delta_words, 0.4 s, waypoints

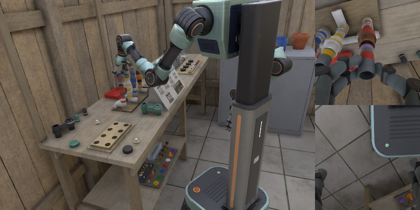R 462 831 1328, 0 100 0, -78 0 -63, 126, tips 0 -75 146, 12 74 147, -12 74 147. L -275 436 1364, -29 93 20, -60 -1 -80, 16, tips 0 17 144, 12 -16 146, -12 -16 146. Base. Camera 1451, -3 43 90, 100 8 0

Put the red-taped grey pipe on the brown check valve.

R right 0 tipaway 0 L down 16 near 1 tipaway 0 close 15t500470484i500526488m500527487 B500500500
